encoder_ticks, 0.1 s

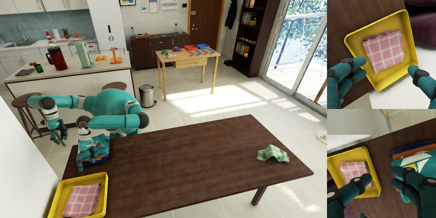R joints 148 55 -76 92 110 -97 -121, 511 -48 265, 20 7 -98, -95 -22 -21, 30, tips 0 -24 145, 12 23 146, -12 23 146. L joints 137 70 -75 97 -86 93 58, 589 179 216, 34 1 -94, 94 1 34, 68, tips 0 53 145, 12 -33 146, -12 -33 146. Torso joints 314. Base. Camera 1023 759 959, -78 -24 -58, -26 96 -5
3732,2676,1183,3091,3302,943,668,30,0,-24,145,12,23,146,-12,23,146,3602,2842,1196,3148,1073,3109,2713,68,0,53,145,12,-33,146,-12,-33,146,314,0,0,2048

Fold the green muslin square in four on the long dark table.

3733,2676,1184,3092,3302,943,669,30,0,-24,145,12,23,147,-12,23,147,3601,2841,1196,3146,1076,3111,2713,55,0,38,145,12,-33,146,-12,-33,146,314,0,0,2048
